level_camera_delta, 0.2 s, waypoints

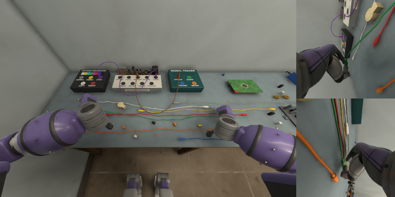R 446 513 229, 79 61 0, 0 0 100, 7, tips 18 31 107, 18 63 108, 7 43 74, -10 40 66. L -313 416 231, -79 62 -1, 1 0 -100, 1, tips 18 -35 106, 18 -57 108, 7 -45 64, -10 -43 56. Base. Head 0 55. Camera 1325, 0 82 57, 100 0 0

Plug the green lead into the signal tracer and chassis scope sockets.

R499487500500500500501t500500500i499500500m500500500r500500499 L500500500500500500499t501496498i501505498m500500499r500500500 B500500500
